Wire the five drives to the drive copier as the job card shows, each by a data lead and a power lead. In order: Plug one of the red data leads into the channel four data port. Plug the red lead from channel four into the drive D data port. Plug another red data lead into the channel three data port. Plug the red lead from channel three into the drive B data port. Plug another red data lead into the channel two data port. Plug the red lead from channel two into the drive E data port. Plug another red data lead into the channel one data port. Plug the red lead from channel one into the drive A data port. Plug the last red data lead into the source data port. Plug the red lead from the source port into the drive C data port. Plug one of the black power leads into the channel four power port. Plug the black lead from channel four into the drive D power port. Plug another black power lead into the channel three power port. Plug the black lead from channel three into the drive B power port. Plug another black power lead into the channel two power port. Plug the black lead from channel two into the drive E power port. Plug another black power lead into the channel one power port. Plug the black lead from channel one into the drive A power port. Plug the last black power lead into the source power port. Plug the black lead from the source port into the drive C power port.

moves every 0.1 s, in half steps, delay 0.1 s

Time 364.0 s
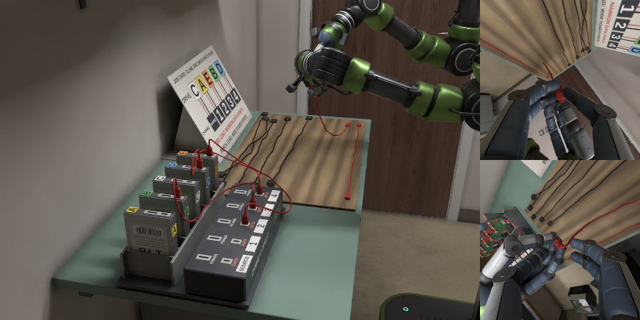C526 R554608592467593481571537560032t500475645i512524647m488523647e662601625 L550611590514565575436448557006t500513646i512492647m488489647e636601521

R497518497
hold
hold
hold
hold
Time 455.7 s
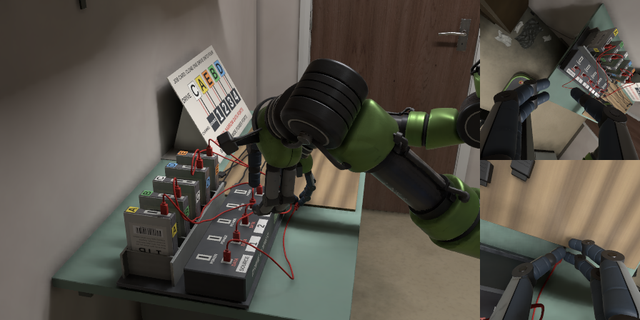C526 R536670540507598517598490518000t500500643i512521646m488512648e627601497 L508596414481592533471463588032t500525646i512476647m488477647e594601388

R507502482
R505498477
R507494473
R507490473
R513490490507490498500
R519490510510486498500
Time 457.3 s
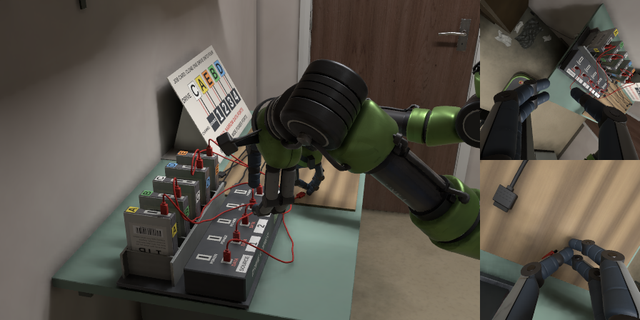C526 R544670553507597523595486529000t500511641i512521646m488506646e628601498 L508596414481592533471462588032t500525646i512476647m488477647e594601388

hold
hold
hold
hold
L504498501
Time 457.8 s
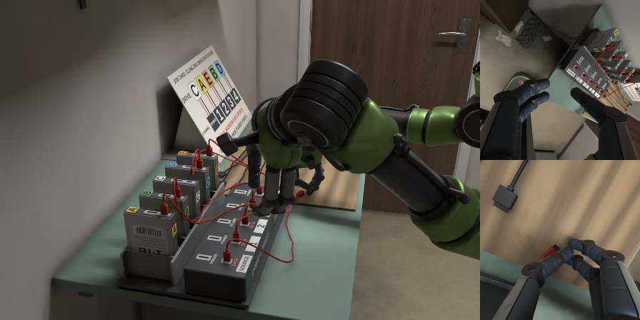C526 R544670553507597523595486529000t500512641i512522646m488507646e628601498 L508596414481592533471462588032t500525646i512476647m488477647e594601388

Rm500489496 L506498506
hold
L504498504
hold
hold
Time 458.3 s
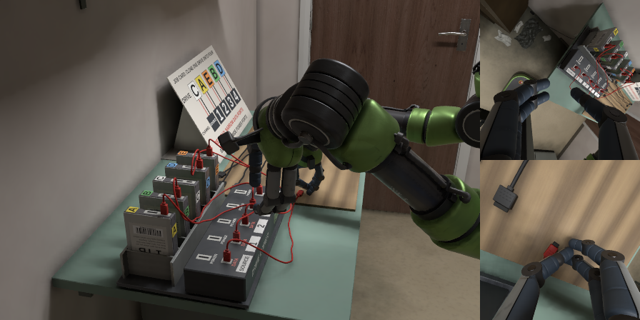C526 R544670553507597523595486529000t500512641i512522646m488507646e628601498 L509596414482592533470462588032t500525646i512476647m488477647e594601388

hold
hold
hold
hold
Rt500485503i500494500m500508501
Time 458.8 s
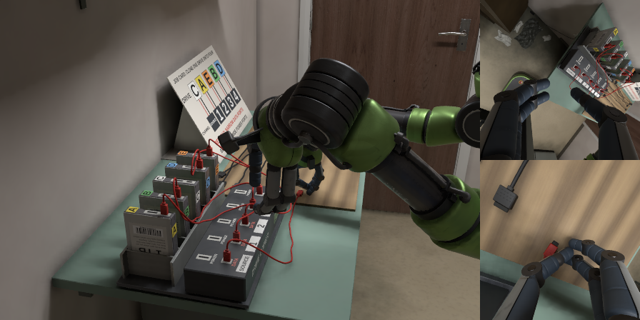C526 R543670553507597523595486529000t500512641i512522646m488507646e628601498 L509595414482592533471462588032t500525646i512476647m488477647e594601388

Rt500468504i500502500m500517501
Rm500518501
Rt500472503i500505500
Rt500483501
Rt500486501
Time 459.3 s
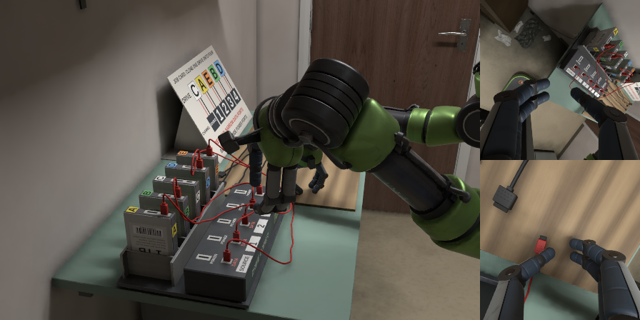C526 R544670553507597523595486529024t500482644i512523646m488523647e628601498 L509595414481592533471462588032t500525646i512476647m488477647e594601388

Rt500488502
Rm500499500
Rt500491503m500499500
hold
R500500500t500491503
R500492503
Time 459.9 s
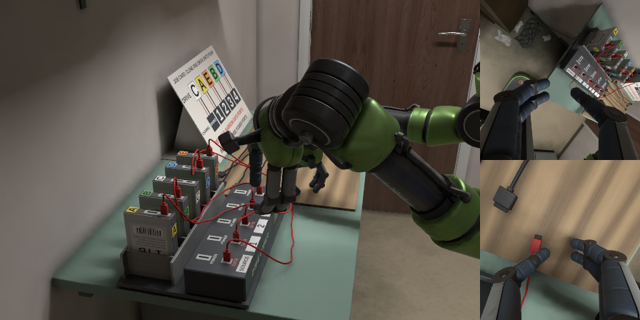C526 R544669553507597523595486529030t500476644i512524647m488524647e628601498 L509595414481592533471462588032t500525646i512476647m488477647e594601388

R500486506t500491503
R502478507
R503474508t500498501
R506472508t500505499
R506466508496504501500t500507498
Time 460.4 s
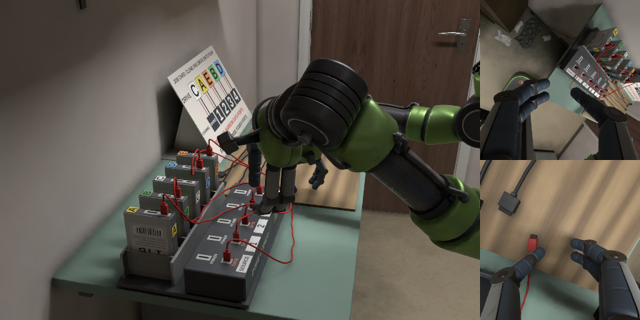C526 R544667554507597523595486529039t500468647i512524647m488524647e628601498 L508596414482592533470462588032t500525646i512476647m488477647e594601388

R504454507487512504500
R503442506476520507500
R501436504472526509500
R503442503473524507500
R503462503482516504500
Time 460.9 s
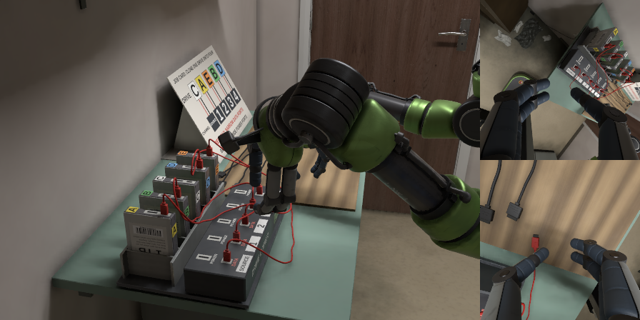C526 R544657555505599513597492522032t500474646i512524647m488524647e627601499 L509595414482592533470462588032t500525646i512476647m488477647e594601388

hold
hold
hold
R501498499
R501500499500498500500
R487504499500490500500
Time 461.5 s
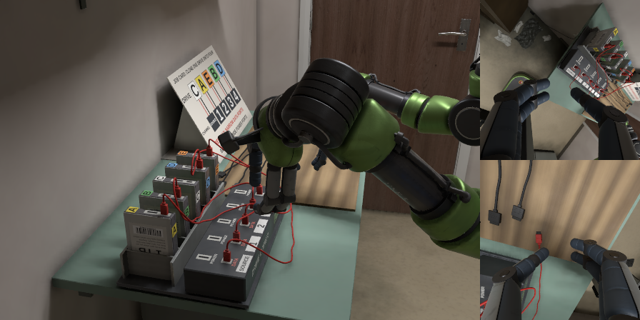C526 R544653555504600504599496515032t500474646i512524647m488524647e626601500 L509595414481592533471462588032t500525646i512476647m488477647e594601388

R472510498500480500500
R458516498500472500500
R450518496500468500500
R448518496499466501500
R452518495499466501500
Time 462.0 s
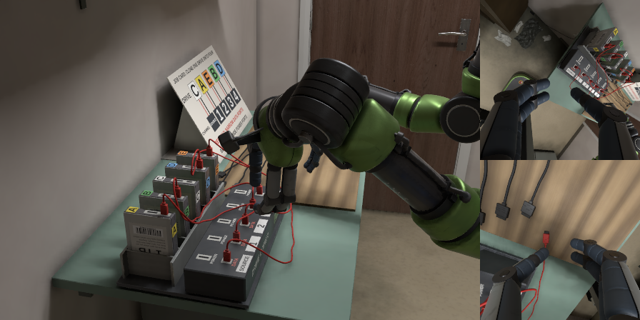C526 R538655555504600505596495528032t500474646i512524647m488524647e621600504 L509595414481592533471462588032t500525646i512476647m488477647e594601388

R466512498499476501500
R482506499501486501500
hold
hold
hold
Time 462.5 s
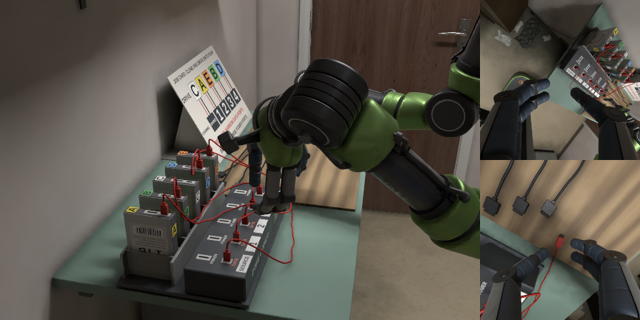C526 R532658555502600505590496543032t500474646i512524647m488524647e615599507 L509595414482592533471462588032t500525646i512476647m488477647e594601388

hold
Rt500508500i500484500m500493500
hold
Rm500494500
hold
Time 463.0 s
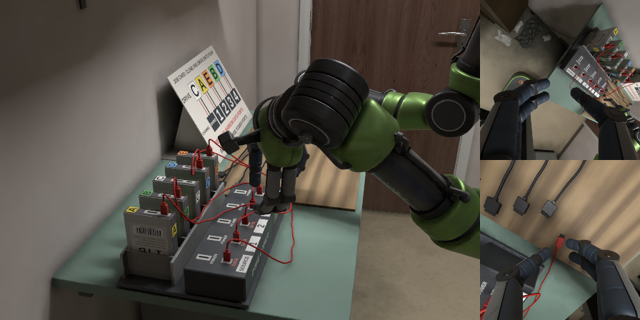C526 R531658555502600506590496543019t500480646i512514647m488519647e615599507 L509596414482592533470462588032t500525646i512476647m488477647e594601388

hold
hold
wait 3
R501514499
R503528500500498500500
R503540500
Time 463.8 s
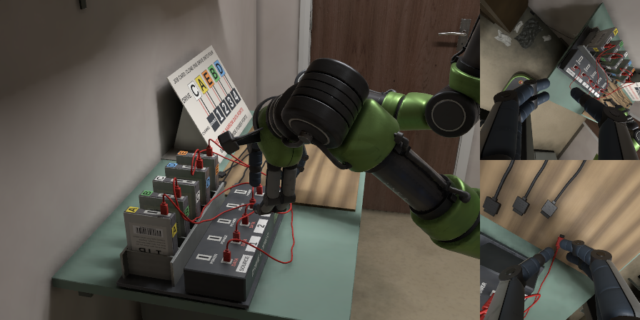C526 R531659555502600506590496543013t500482645i512508646m488516647e615599507 L509595414482592533471462588032t500525646i512476647m488477647e594601388

R503542500
R503540500500498500500
R504536499
R504530499
R501522499
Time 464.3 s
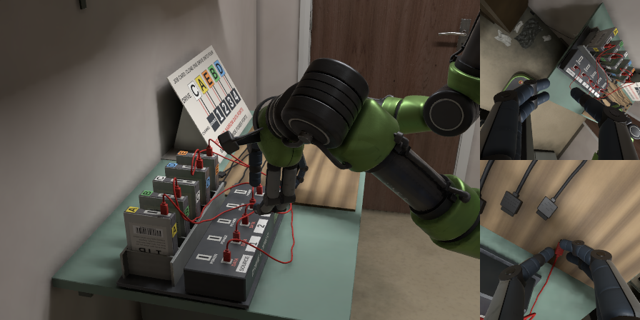C526 R532668555502600505590495544013t500482645i512508646m488516647e615599508 L509595414482592533471462588032t500525646i512476647m488477647e594601388

R501514499
R501510499
R501508499
hold
Ri500499501
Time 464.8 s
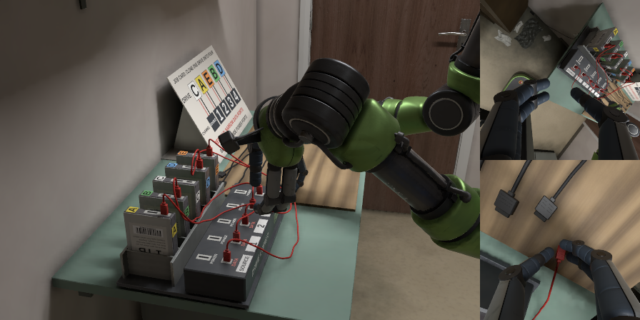C526 R532669555502600506590495544013t500482645i512508646m488516647e614598508 L509595414481592533471462588032t500525646i512476647m488477647e594601388

hold
Ri500499502
Ri500500502
Rt500507500m500495500
Ri500501501
hold
Rt500503500i500502500m500496500
Rt500504499i500502499m500494498
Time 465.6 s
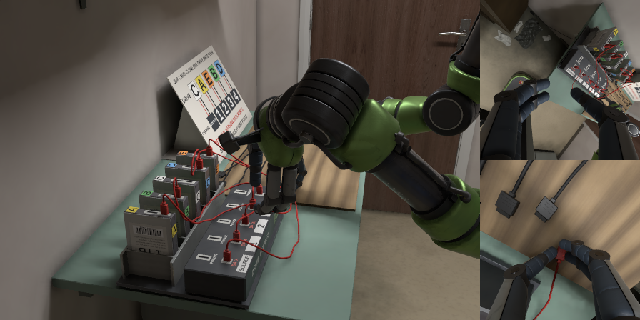C526 R531669555502600506590495544006t500487646i512508647m488514647e614598508 L509595414481592533471462588032t500525646i512476647m488477647e594601388

Rt500505499i500502499m500492498
Rt500506498m500491497
Rt500507498m500490496
Rt500507497i500500501m500488495
hold
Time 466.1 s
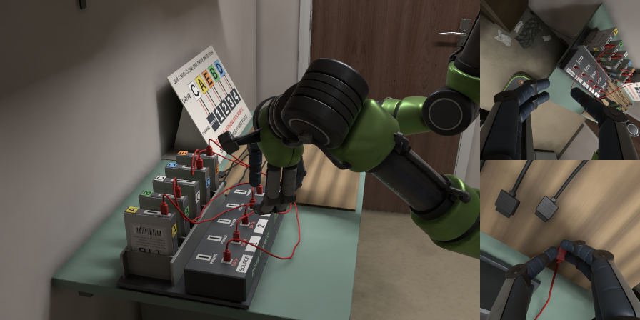C526 R531670555502600506590495544005t500489646i512509646m488513647e614598508 L509595414481592533471462588032t500525646i512476647m488477647e594601388

hold
hold
R504498496
R504492496
R503488497
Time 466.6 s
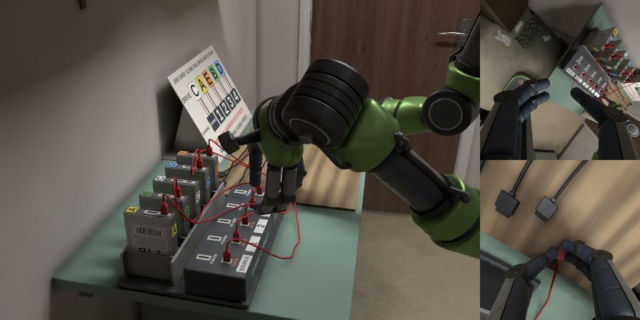C526 R532669555502600506590495544004t500489646i512509646m488512647e614599508 L509596414482592533471462588032t500525646i512476647m488477647e594601388

R503480500t500501500i500499501m500498500
R503472500i500499500m500498499
R503464500t500501499m500496498
R501458499t500503498m500494497
R501460499t500504498m500492496
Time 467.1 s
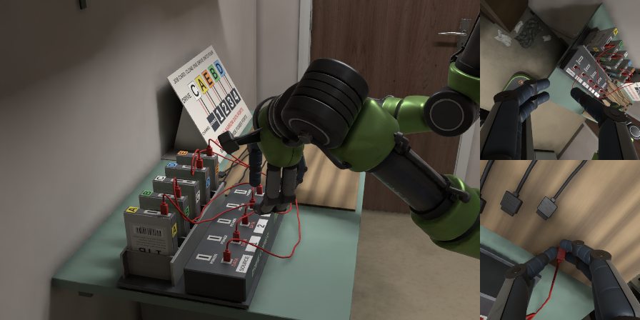C526 R532666555502600505590496544005t500488646i512508647m488513647e615599508 L509595414481592533471462588032t500525646i512476647m488477647e594601388

R501470499t500505497m500491496
hold
hold
hold
hold
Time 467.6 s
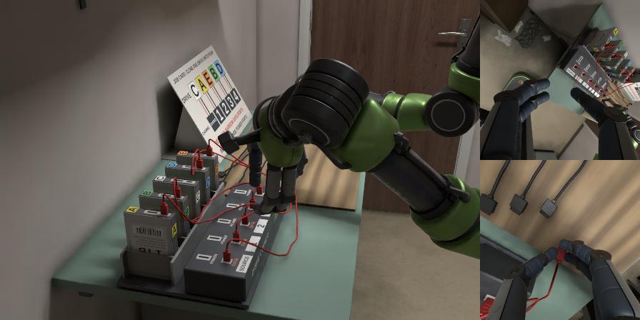C526 R532660555502600505590496544005t500488645i512508646m488512646e615599508 L509595414482592533471462588032t500525646i512476647m488477647e594601388

R503464500 L509502537501504493500
R501432499499500501500 L515504573501510487500
R501412493493504504500 L521506607503514483500
R501414484487506507500 L526508623504514482500
R501424473480510512500 L530508630503514483500
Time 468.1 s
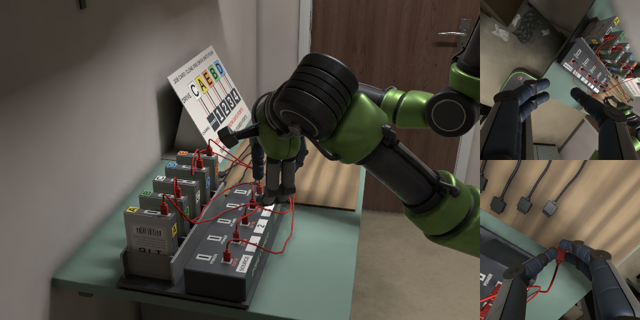C526 R532652555501600505590497544004t500488645i512508646m488512646e616599507 L510596423488593534472464589032t500525646i512476647m488477647e592601389

R502432466475510514500 L533508632501514484500
R502440460471512516500 L533506632501512487500
R502446458469512517500 L536506632501510490500
R502450455466512517500 L536506632500508492500
R501454453465512519500 L536506632500508494500
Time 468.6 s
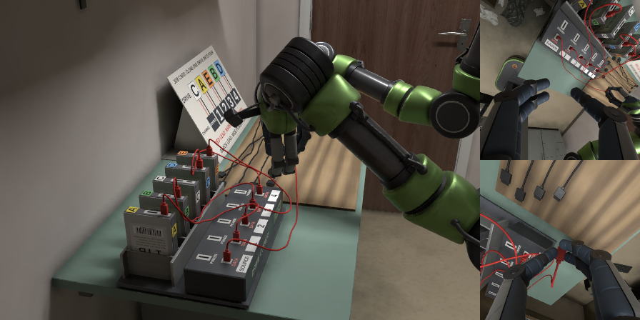C526 R531639548491599488592512536004t500488645i512508646m488512646e618599506 L517598450501594535476466591032t500525646i512476647m488477647e588600393

R502454452464512520500 L536504632501508499500
R502456452462512519500 L539506632501506501500
R504456450462510519500 L540504631501506504500
R505454452462510519500 L541504630502504507500
R506454450461510518500 L541502630502504513500
